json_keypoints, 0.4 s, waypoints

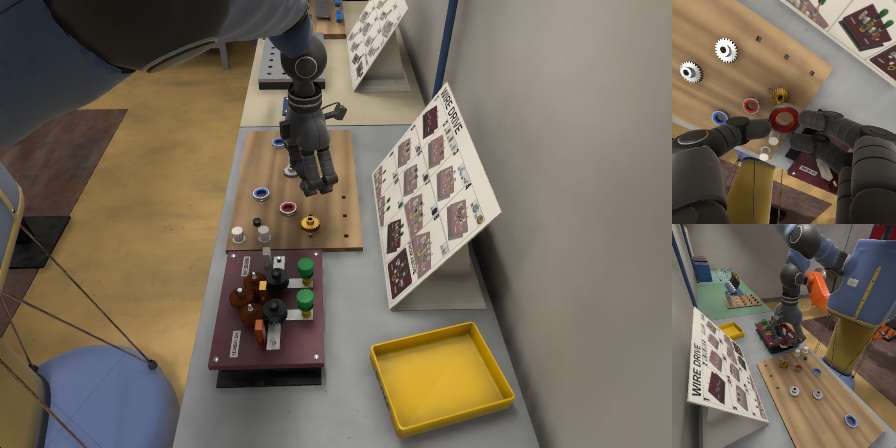R 743 -28 137, -1 0 -100, 20 -98 0, 26, tips 0 -27 159, 15 26 161, -15 18 159. Base. Camera 590 -725 730, 21 67 -71, 96 -29 1
{"arm": {"points": [744.4, -27.4, 257.4, 738.0, -5.3, 137.4, 747.3, -50.6, 137.4], "thumb": [0.0, -27.0, 159.2], "index": [15.2, 25.9, 161.1], "middle": [-15.2, 17.6, 158.9]}, "base": [0.0, 0.0, 0.000]}

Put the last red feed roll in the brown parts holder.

{"arm": {"points": [786.0, 26.9, 181.0, 778.8, 41.9, 61.1, 792.3, 13.3, 60.9], "thumb": [0.0, -19.1, 155.8], "index": [15.2, 15.9, 157.0], "middle": [-15.2, 15.1, 157.8]}, "base": [0.1, 0.0, 0.000]}
